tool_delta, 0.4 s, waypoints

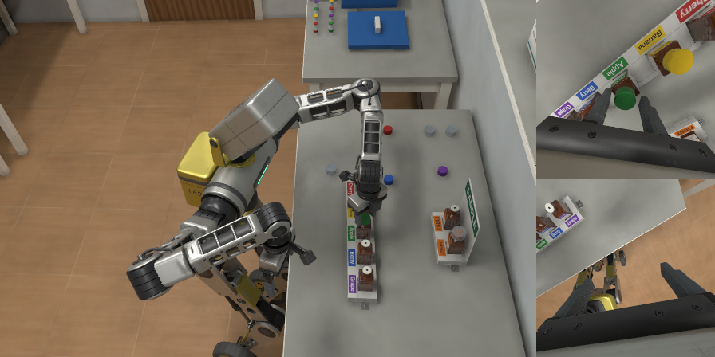R -58 1144 674, 0 100 0, -38 0 -93, 110. L 191 1354 972, 0 100 0, 83 0 56, 46. Base. Camera 1469, -6 76 64, 100 8 0

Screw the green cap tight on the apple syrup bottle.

R500500500 L500500500500500493454 B500500500
